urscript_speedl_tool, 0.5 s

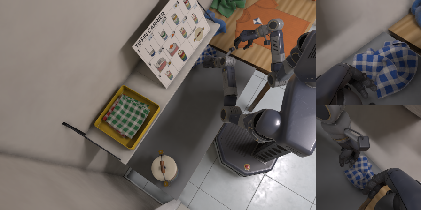R 352 1319 842, -16 98 -7, -97 -14 20, 30, tips 15 25 125, 24 69 126, 7 69 125, -10 40 66, -22 39 60. L 168 1418 785, 5 99 10, 80 2 -60, 16, tips 12 -31 123, 28 -64 128, 3 -61 126, -10 -40 66, -21 -39 59. Base. Camera 1484, -12 93 34, 99 13 0

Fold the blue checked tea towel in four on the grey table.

speedl(in_tool([0.000, 0.000, 0.000, 0.00, 0.00, 0.00]), a=5) # right
rq_move(176) # right
set_thumb([0.000, 0.000, 0.000]) # right
set_index([0.000, 0.000, 0.000]) # right
set_middle([0.000, 0.000, 0.000]) # right
set_ring([0.000, 0.000, 0.000]) # right
set_little([0.000, 0.000, 0.000]) # right
speedl(in_tool([0.013, -0.023, 0.013, -0.01, -0.06, -0.14]), a=5) # left
rq_move(186) # left
set_thumb([0.004, 0.009, 0.002]) # left
set_index([-0.006, -0.002, -0.005]) # left
set_middle([0.004, -0.008, -0.001]) # left
set_ring([0.000, 0.000, 0.000]) # left
set_little([0.000, 0.000, 0.000]) # left
set_base([0.000, 0.000, 0.000])
